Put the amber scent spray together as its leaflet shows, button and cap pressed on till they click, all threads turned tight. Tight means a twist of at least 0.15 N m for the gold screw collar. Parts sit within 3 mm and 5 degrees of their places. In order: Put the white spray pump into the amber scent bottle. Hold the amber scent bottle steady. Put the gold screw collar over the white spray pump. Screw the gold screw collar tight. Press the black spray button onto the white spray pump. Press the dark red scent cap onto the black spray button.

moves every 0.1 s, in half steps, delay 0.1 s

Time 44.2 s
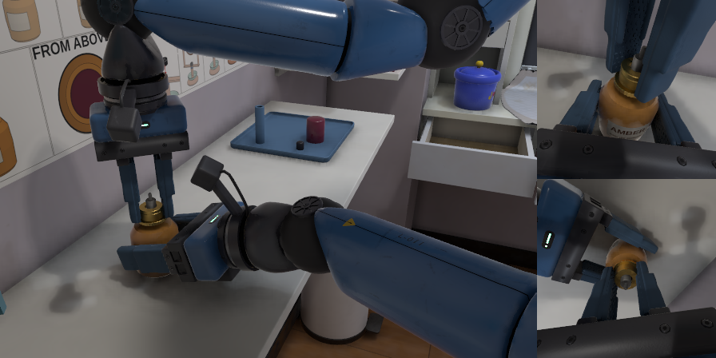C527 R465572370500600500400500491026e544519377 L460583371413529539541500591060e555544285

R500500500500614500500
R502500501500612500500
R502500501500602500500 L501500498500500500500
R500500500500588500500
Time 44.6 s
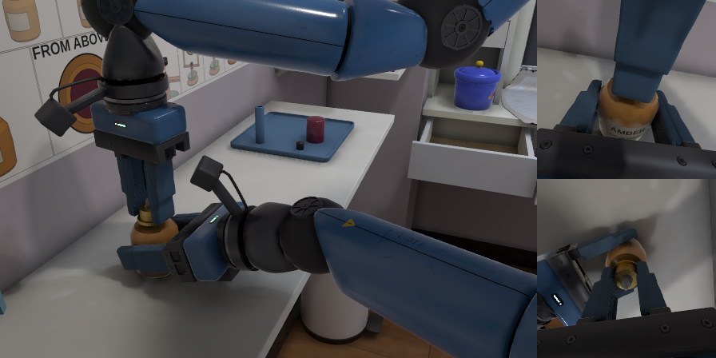C527 R465572370500600500428500569026e544519377 L460583371413529539541500591060e555544285

R500500500500566500500
R498500499500544500500
R500500500500526500500
R500500500500512500500
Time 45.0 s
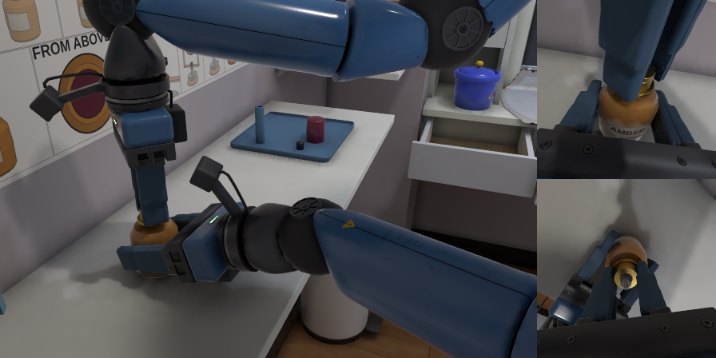C527 R465572370500600500464500593027e544519377 L460583371413529540541500591060e555544285

hold
hold
R500500500500500500512
hold
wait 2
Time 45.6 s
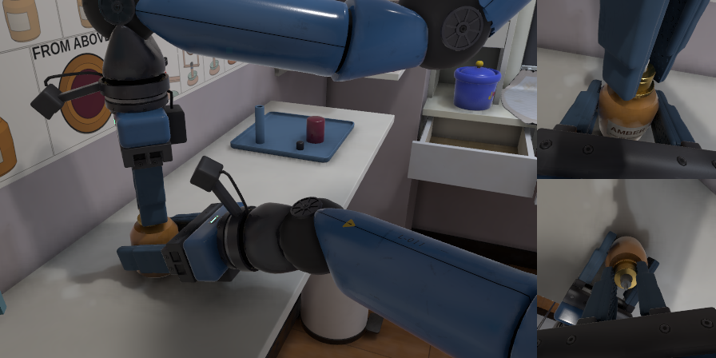C527 R465572370500600500466500594027e544519377 L460583371413529539541500591060e555544285

hold
R500498500
R500488500
R500468500501500502500
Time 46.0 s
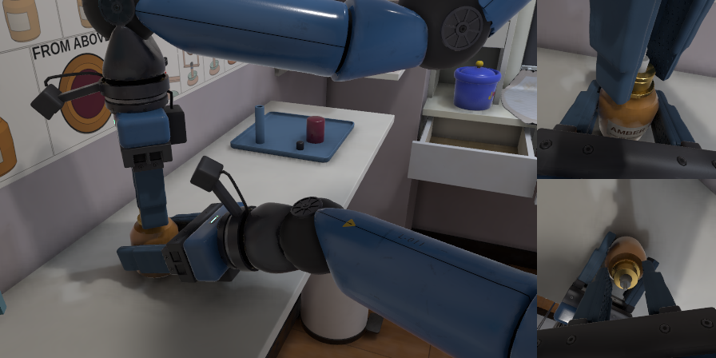C527 R465572370500600500467500594038e544519377 L460583371413529539541500591060e555544285

R502456507502498507500
R506458518505494514500
R517468539506488516500
R531486564507478512500
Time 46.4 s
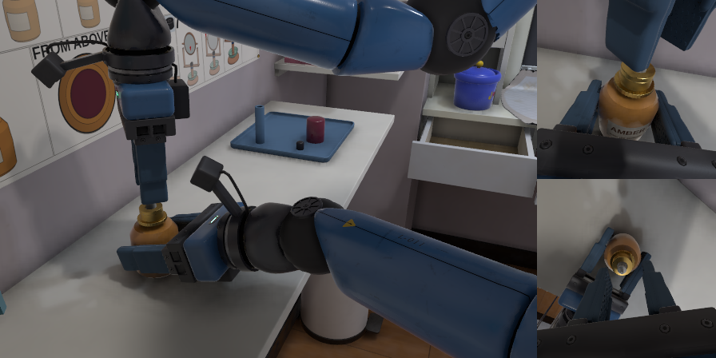C527 R466563373492600502464495593038e549524379 L460583371413529539541500591060e555544285

R543498581509472506500
R550500594510470503500
R553500597509468498489
R553502597507468496500
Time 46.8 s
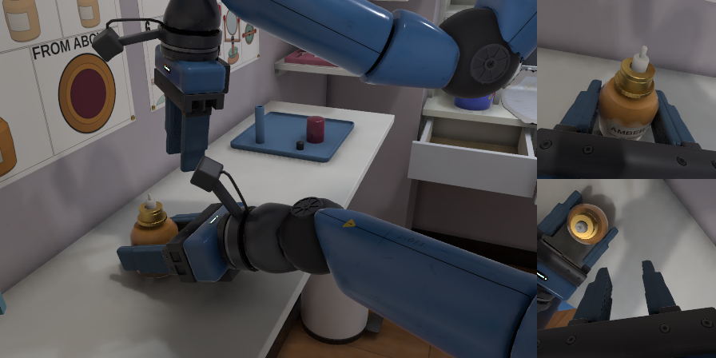C527 R476562391487599506445488583038e560531386 L460583371413529539541500591060e555544285

R551508596507468496500
R551516596509468496500
R551522596509468496500
R553528597507468496500
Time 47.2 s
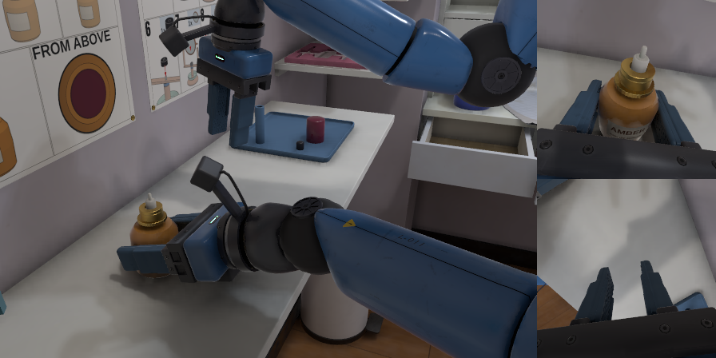C527 R488564413487599508426485565027e569536393 L460583371413529539541500591060e555544285

R554532595507468496500
R554534595509468496500
R551534596509468496500
R553532597507468496500
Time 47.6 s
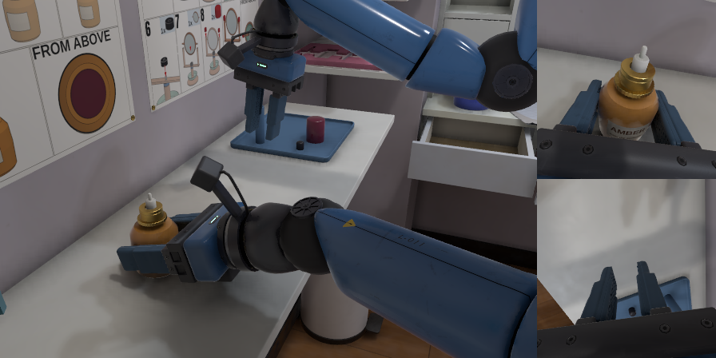C527 R500572435488599511412484544027e577538398 L460583371413529539541500591060e555544285

R551532592506468491500
R549534583505472487500
R541530566502478484500
R530526545501484482500
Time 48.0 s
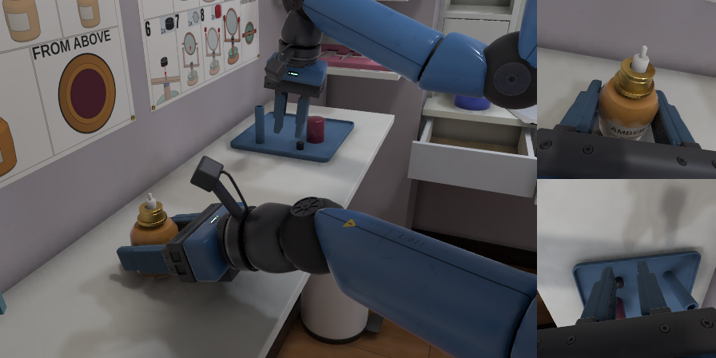C527 R511579454493599512403490522027e579538403 L460583371413529539541500591060e555544285

R516520525500490485500
R508510508498496491500
R502502501499500496500
hold
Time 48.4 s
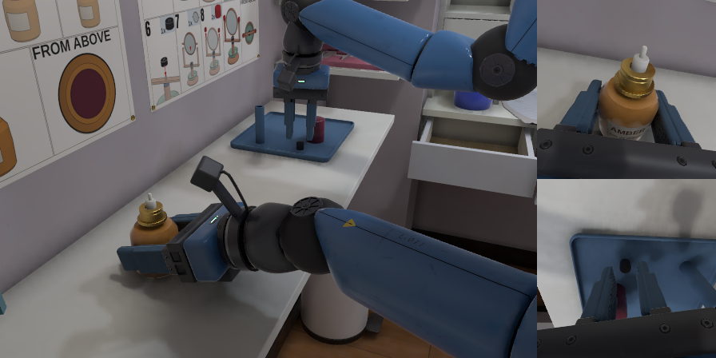C527 R514583459501599510401499516027e577536406 L460583371413529539541500591060e555544285

hold
R500500500
hold
R500508500
R500520500
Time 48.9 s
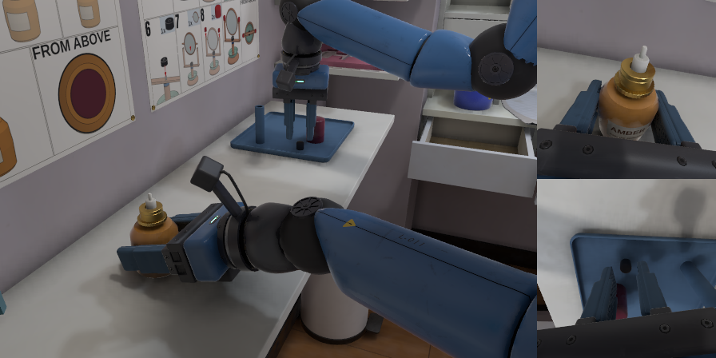C527 R514583459501599510401500516027e577536405 L460583371413529539541500591060e555544285

R500524500
R500518500
R500510500
hold
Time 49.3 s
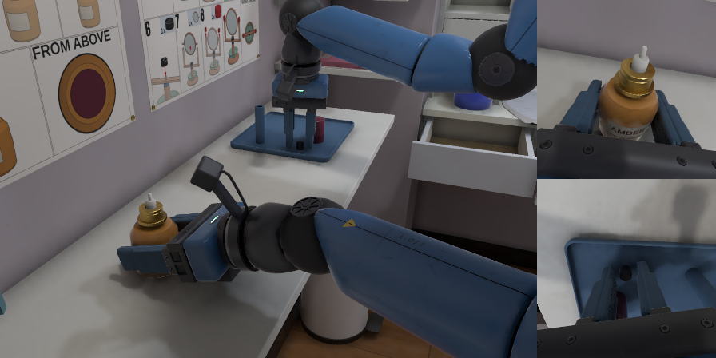C527 R514588459502599510401500516027e577537405 L460583371413529539541500591060e555544285

hold
R500500500501500498473
hold
hold
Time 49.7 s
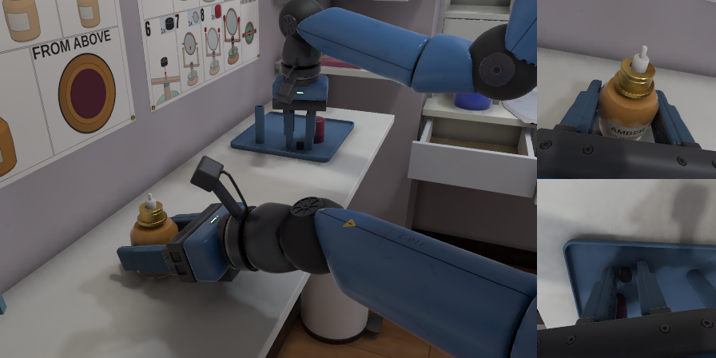C527 R514588459502599511401501516027e577536405 L460583371413529539541500591060e555544285

hold
hold
hold
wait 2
R500492500
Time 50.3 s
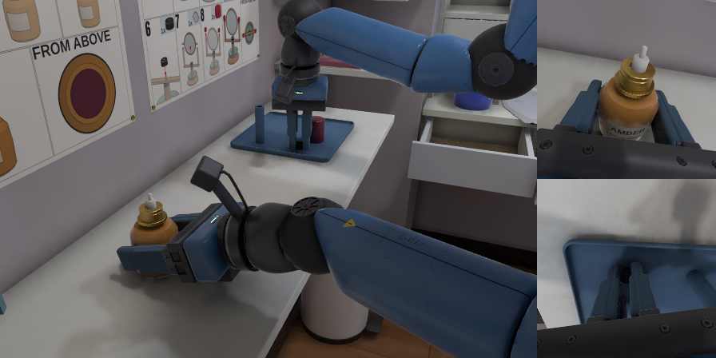C527 R514588459502599511401501516014e577536405 L460583371413529539541500591060e555544285

R501482498500498500500
R495474488500494500500
R486468474500488500500
R472466449500480500500
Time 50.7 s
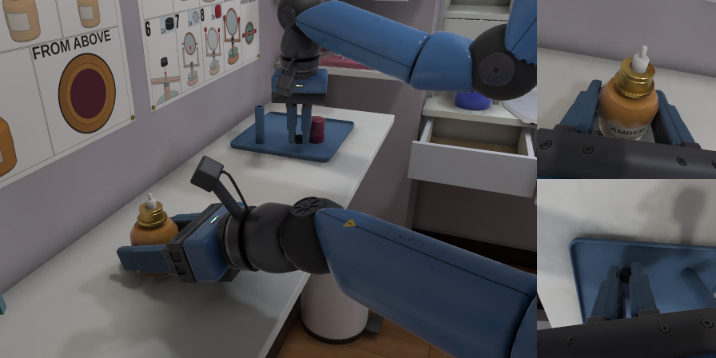C527 R513583456501599511401500511014e576537404 L460583371413529539541500591060e555544285

R459466427500470500500
R452466413498464499500
R450464406498462499500
R446464405500460500500
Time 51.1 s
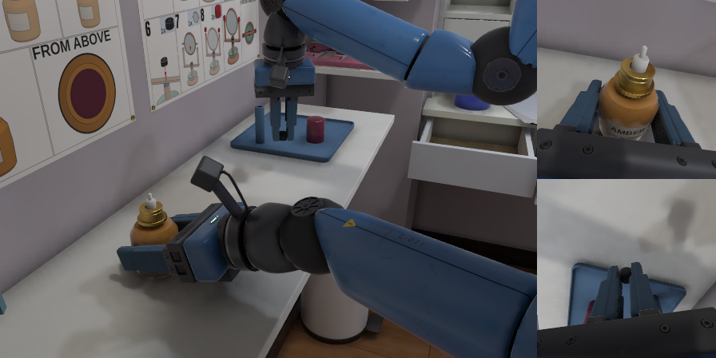C527 R502575438499599511401500485014e573537399 L460583371413529539541500591060e555544285

R446466405500460500500
R448466406498460499500
R448466406498460499500
R447466403498460499500
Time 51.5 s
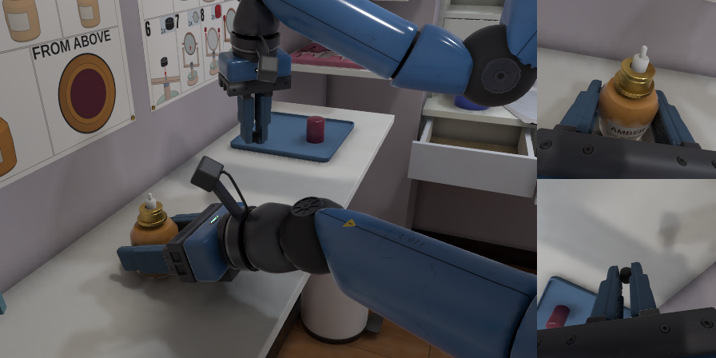C527 R491567416496599510411501455014e567534393 L460583371413529539541500591060e555544285

R447468403498460501500
R449474404499460502500
R448482406500460500500
R448490406498460499500
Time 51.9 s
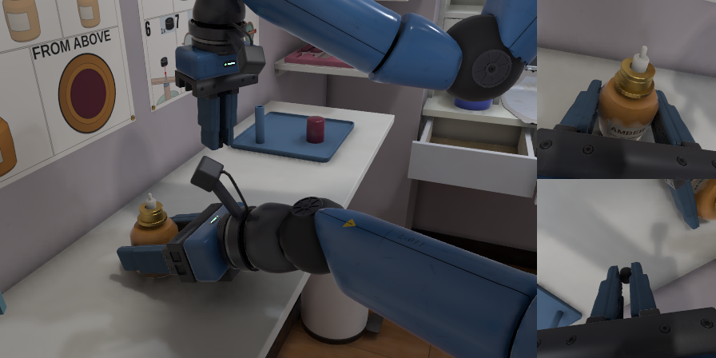C527 R479561395493599508429501430014e558530386 L460583371413529539541500591060e555544285

R448496406498462501500
R451498411499464502500
R457500419500466500500
R466500440500474500500
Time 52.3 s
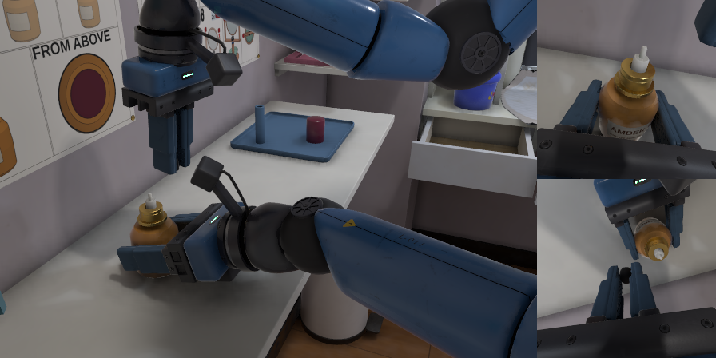C527 R468561375492599506452501413014e549524378 L460583371413529539541500591060e555544285

R477500461499484502500
R489504480498492501500
R498510493
R500508500
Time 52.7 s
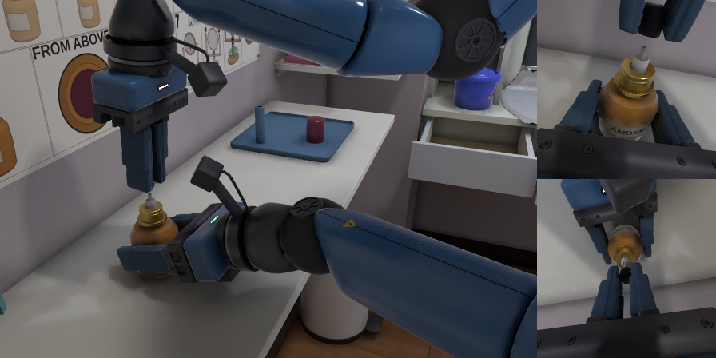C527 R464562369491599504459500409014e547522376 L460583371413529539541500591060e555544285

hold
hold
R502502501
R502504501
R502510501
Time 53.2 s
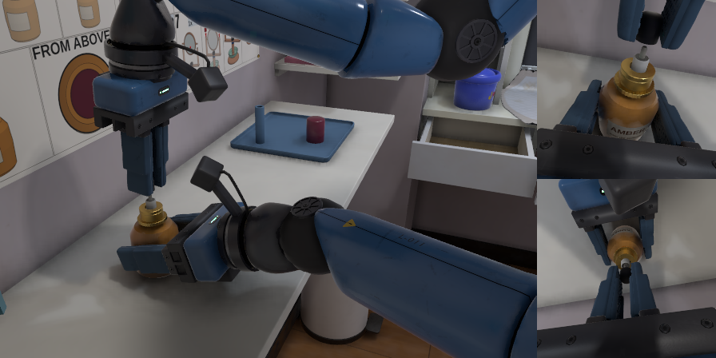C527 R465563369491599504459500409014e548522376 L460583371413529539541500591060e555544285

R502518501
R500522500
R500520500
R500518500
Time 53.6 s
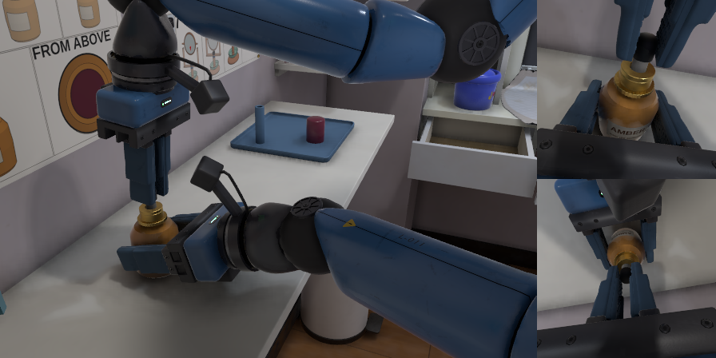C527 R465566369491599504459500409014e548523376 L460583371413529539541500591060e555544285

hold
hold
hold
hold
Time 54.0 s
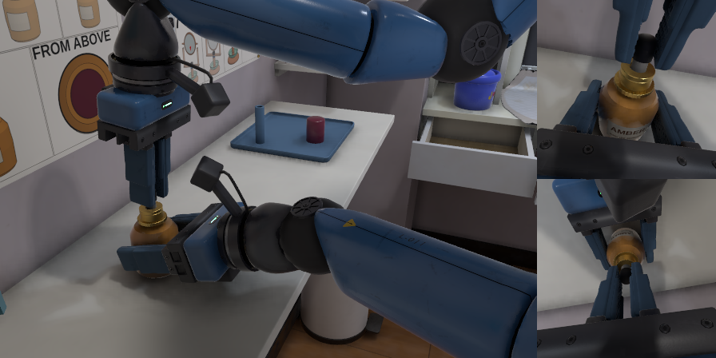C527 R465566369490599504459500409014e548523376 L460583371413529539541500591060e555544286

R502506501
R502498501
R500496500
R500494500
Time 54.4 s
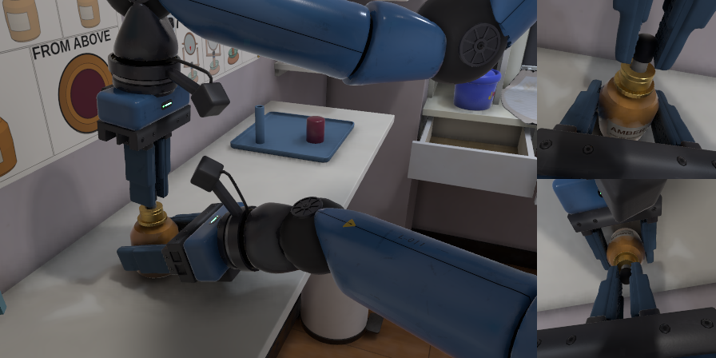C527 R465566369491599504459500409014e548523376 L460583371413529539541500591060e555544285

hold
hold
R500496500500500500516 L500500500
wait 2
R502496501
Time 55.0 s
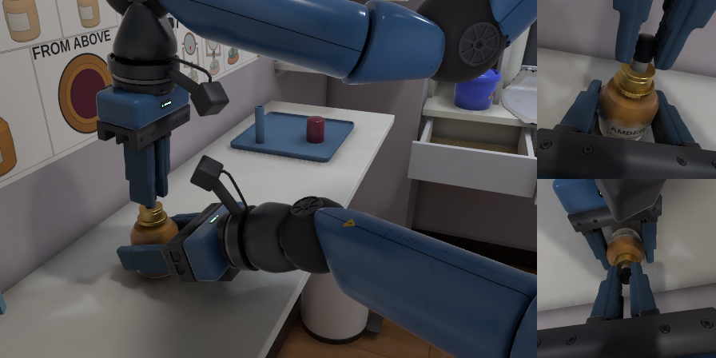C527 R464566370490599504459500409025e548523376 L460583371413529539541500591060e555544285

hold
hold
R500492500
R500476500
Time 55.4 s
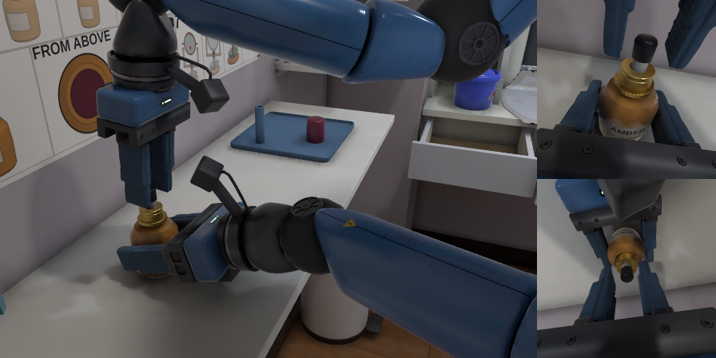C527 R465565370491599504459500409030e548523376 L460583371413529539541500591060e555544285

R505470505
R510480517
R521490539502502501500
R536496561502506501500
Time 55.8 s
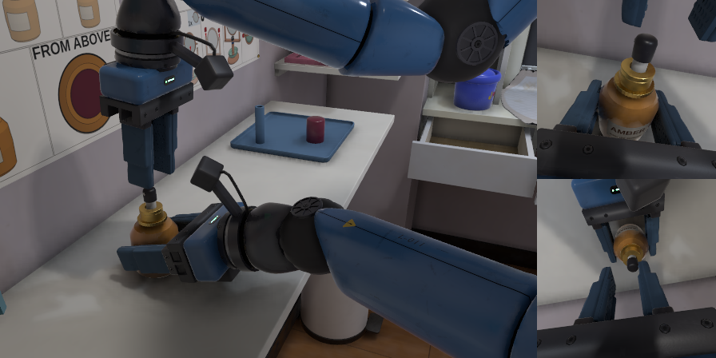C527 R467560374490599505458500409030e549524378 L460583371413529539541500591060e555544285

R547500580500508500500
R551500590500508500500
R554500595500508500526
R554500595502508501500
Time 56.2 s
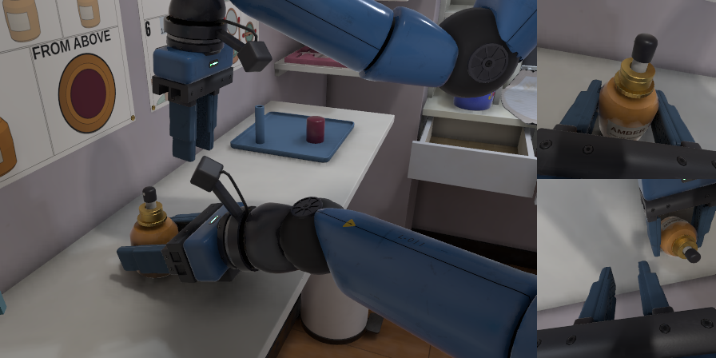C527 R478560393490599505453500412030e559531386 L460583371413529539541500591060e555544285

R554502595502508501500
R553506597500510500500
R553512597501510498500
R554516595502508499500
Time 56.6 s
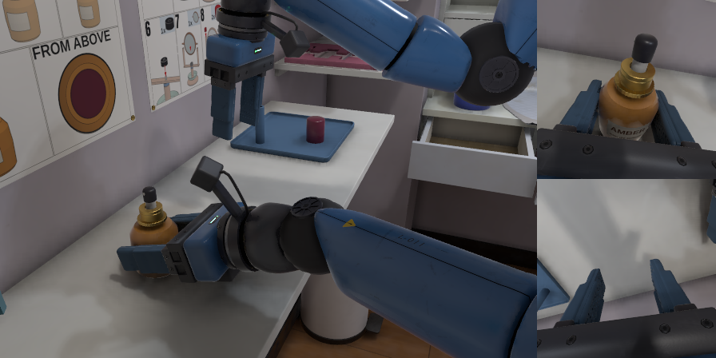C527 R491561415490599506447500415056e567535393 L460583371413529539541500591060e555544285

R554518595502508501500
R554520595502508501500
R554520593502508501500
R554522593502508501500
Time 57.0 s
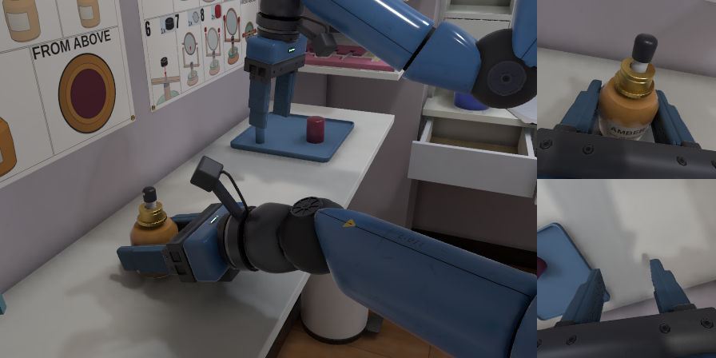C527 R503566436490599507442500419056e575537399 L460583371413529539541500591060e555544285

R554520595502508501500
R554520595502510501500
R552520592502510501500
R550520587502508501500
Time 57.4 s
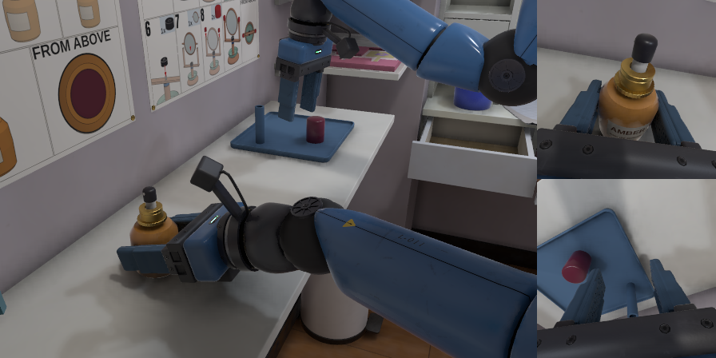C527 R515571457490599508436500423056e580538405 L460583371413529539541500591060e555544285

R541518573502506501500
R530518553502504501500
R519514532
R507508514
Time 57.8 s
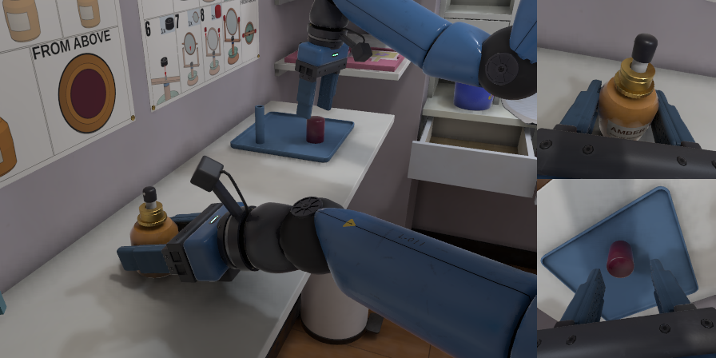C527 R522575470489599509434500425056e582537409 L460583371413529539541500591060e555544285

R501502502500502500500
R500500500
hold
hold
R500516500
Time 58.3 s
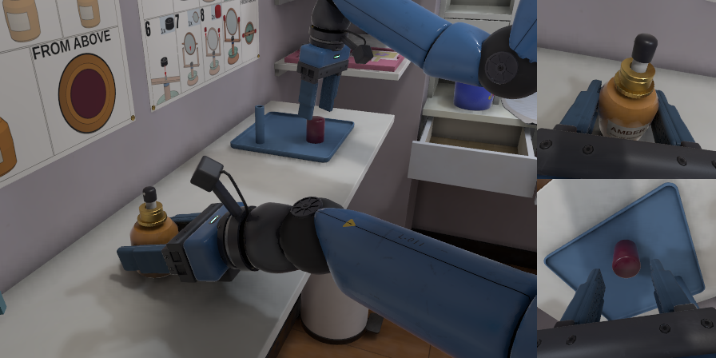C527 R522575470489599509433500426056e582537409 L460583371413529539541500591060e555544285

R501534498
R501540498
R498538499
R498524499
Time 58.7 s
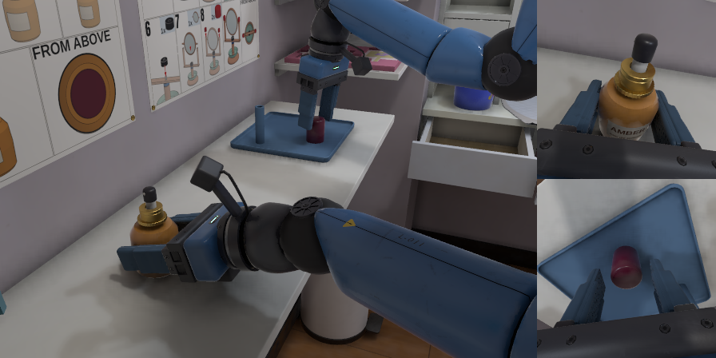C527 R522582470490599509433500426056e583538408 L460583371413529539541500591060e555544285

R501510498
hold
hold
R500498500500500500460
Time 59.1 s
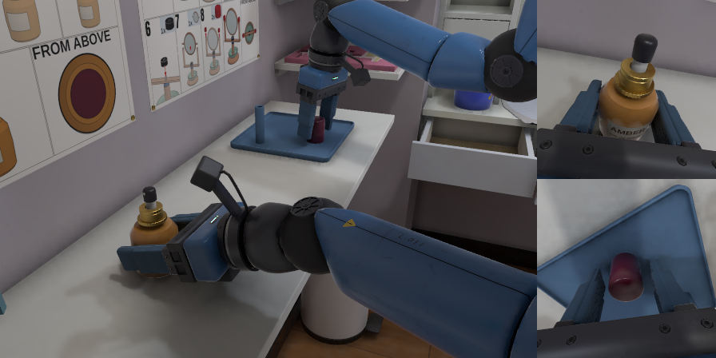C527 R522585470490599509433500426056e583538407 L460583371413529539541500591060e555544285

R500500500500500500460
R500500500500500500460
hold
R500498500500500500460
R500498500500500500490
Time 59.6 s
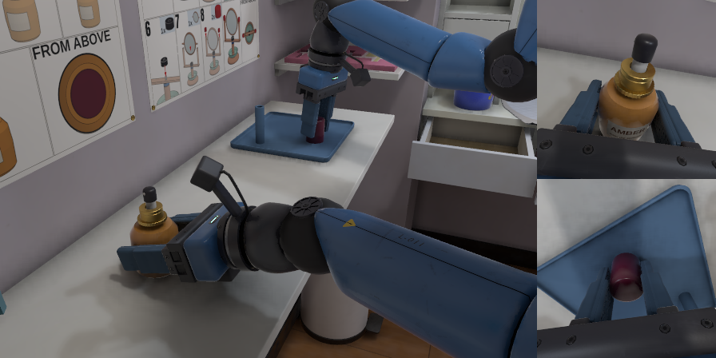C527 R522585470490599509433500426035e583538407 L460583371413529539541500591060e555544285

R500500500500500500490
R500500500500500500490
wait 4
R500492500
R501482498501498502500
R495474488503496511500
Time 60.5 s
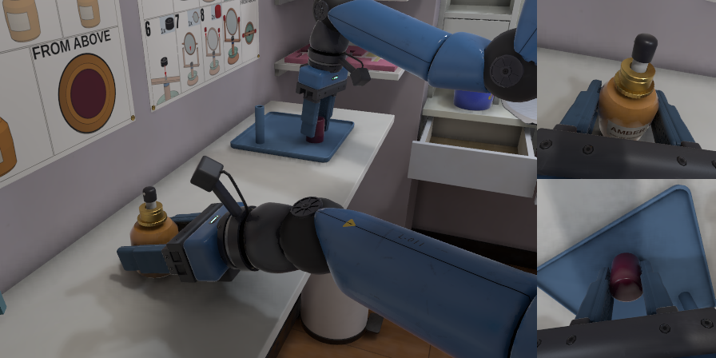C527 R522584470489599509433500425035e583538407 L460583371413529539541500591060e555544285

R488468474506494516500
R474466448506488516500
R461464428505484512500
R452464415505480505500
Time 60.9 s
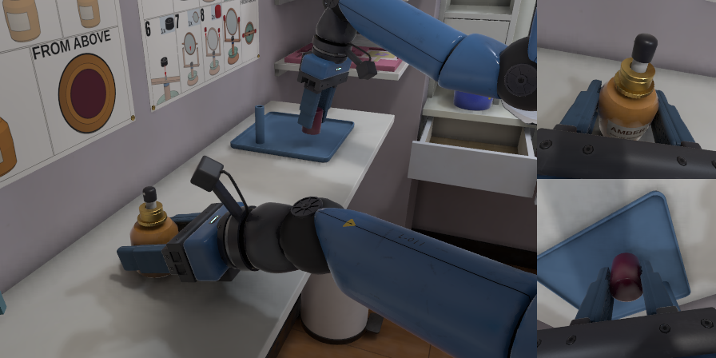C527 R518576461478597513439496421035e587541400 L460583371413529539541500591060e555544285

R448466408501478502500
R446466405502478501500
R444466405502478499500
R444466405502478499500
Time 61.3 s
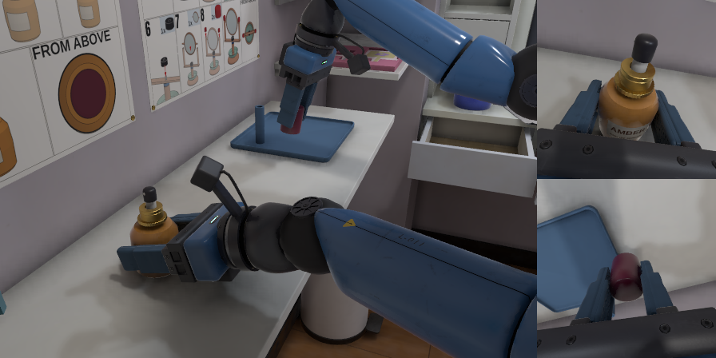C527 R506569441475596512453498412035e584541396 L460583371413529539541500591060e555544285

R446466405501476498500
R446464405501476498500
R446464405502478501500
R446468405502478501500
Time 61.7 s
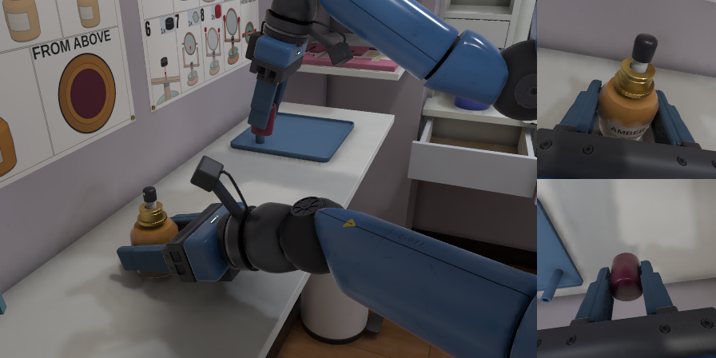C527 R493561419474596509469501405035e576539392 L460583371413529539541500591060e555544285

R444470405502478499500
R446474405502478499500
R446484405502478501500
R446492405502478501500
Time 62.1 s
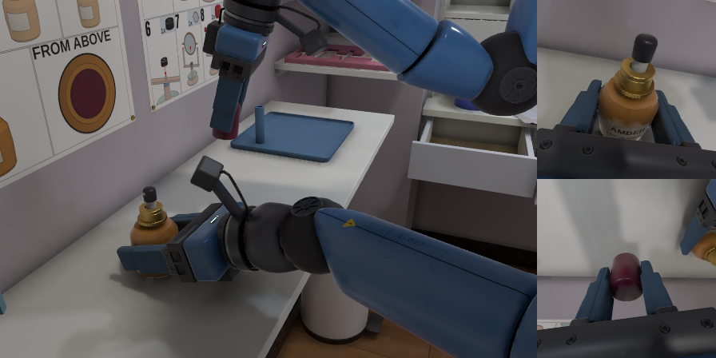C527 R481555398473596507486503401035e566535386 L460583371413529539541500591060e555544285

R448496406502478499500
R449498410501478498500
R453500418499480496500
R463504437496484491500
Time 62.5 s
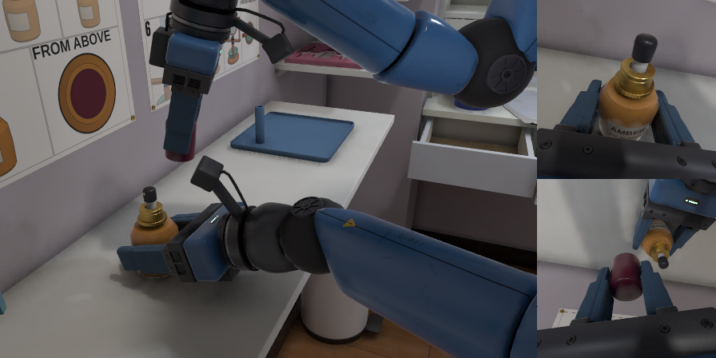C527 R469554378474597504503505400035e556529379 L460583371413529539541500591060e555544285

R472512458495488486500
R485528479495494486500
R494542492495498488500
R498536499498500493500
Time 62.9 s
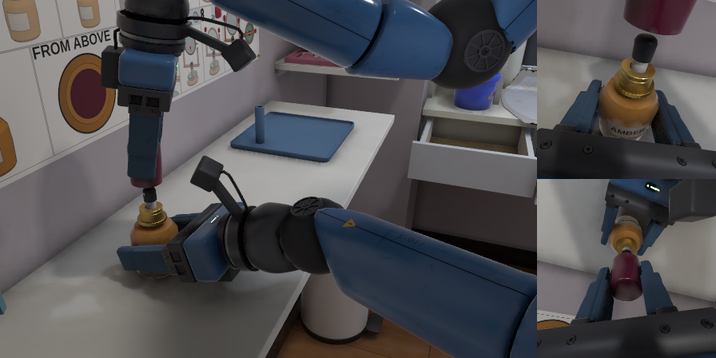C527 R464559369484599500510501401035e549524378 L460583371413529539541500591060e555544285

R501522502
hold
hold
R500500500
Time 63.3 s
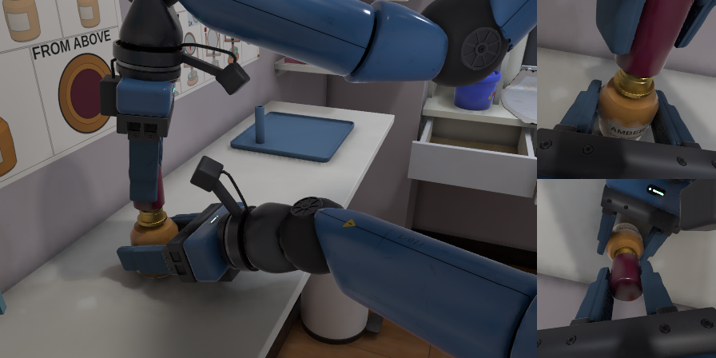C527 R464563369486599499510500401035e550524378 L460583371413529539541500591060e555544285

hold
hold
R500500500
R502504501
R502510501
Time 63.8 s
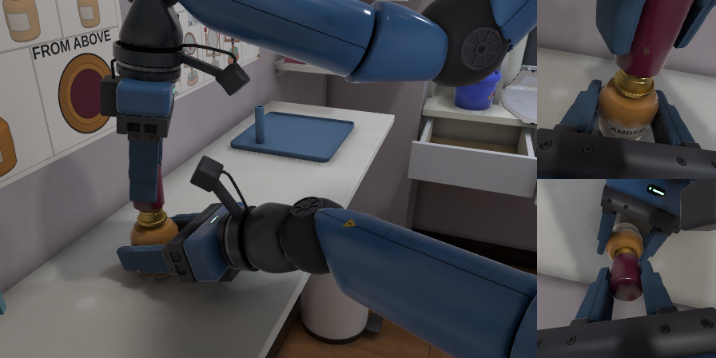C527 R464564369486599499510500401035e550524378 L460583371413529539541500591060e555544285

R500516500
R500522500
R500524500
R500520500
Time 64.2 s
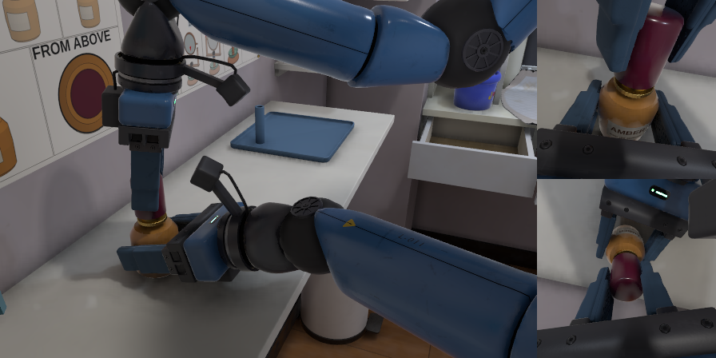C527 R464568369486599499510500401035e550525378 L460583371413529539541500591060e555544285

R500516500
R500518500
hold
hold
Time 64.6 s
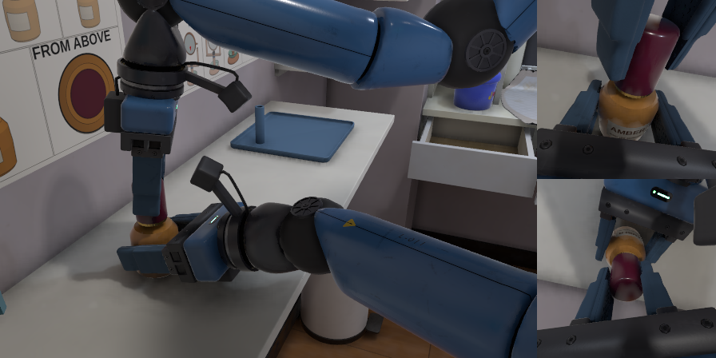C527 R464568369485599499510501401035e551525378 L460583371413529539541500591060e555544286

R500508500
R500498500
R500496500
R500494500
hold
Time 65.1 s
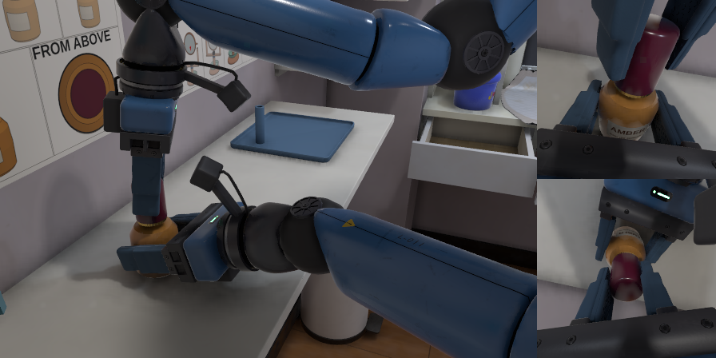C527 R464568369486599499510500401035e551525378 L460583371413529539541500591060e555544285

hold
R500496500500500500525 L500500500500500500535
hold
hold
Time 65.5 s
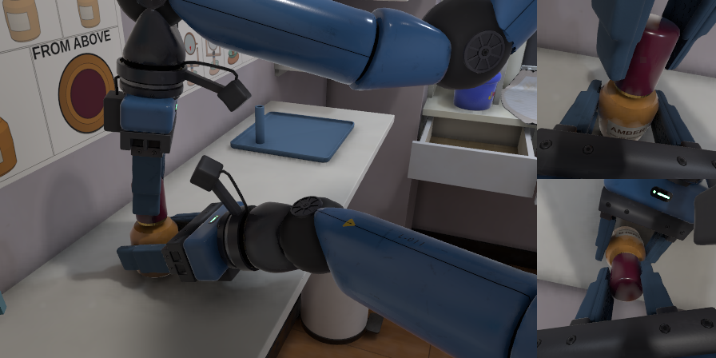C527 R464568369486599499510500401043e551525378 L460583371413529539541500591060e555544285

L500500500
hold
hold
hold
